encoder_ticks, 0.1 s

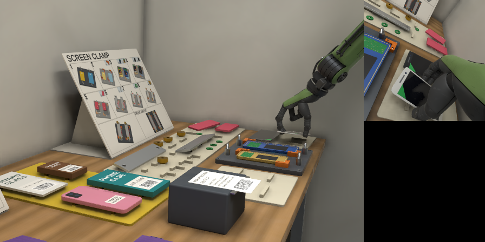R joints -43 50 74 -13 81, 174 -560 43, -3 3 -100, 75 -66 -4, 57, tips 15 9 125, 24 81 125, 7 83 125, -10 42 56. Torso joints 911. Base. Camera 607 787 345, -6 -98 -20, -100 6 4
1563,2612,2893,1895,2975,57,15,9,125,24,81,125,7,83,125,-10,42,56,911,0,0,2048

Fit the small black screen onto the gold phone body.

1568,2606,2938,1801,3034,42,15,19,124,23,76,125,6,78,124,-10,44,55,911,0,0,2048
